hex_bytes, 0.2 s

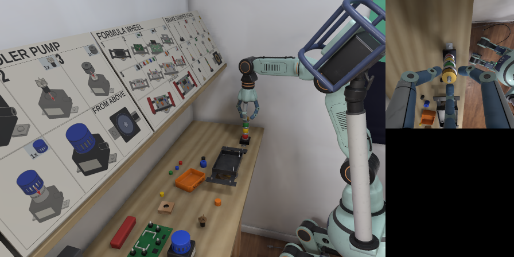R 240 552 1253, -1 100 -1, 62 0 -78, 38, tips 0 -27 147, 23 14 147, -24 14 147. Base. Camera 691, -2 43 90, 100 4 0

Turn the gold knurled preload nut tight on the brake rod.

7FB802800800800800C7280083F8007CF7DA7FF8437DB804800800800
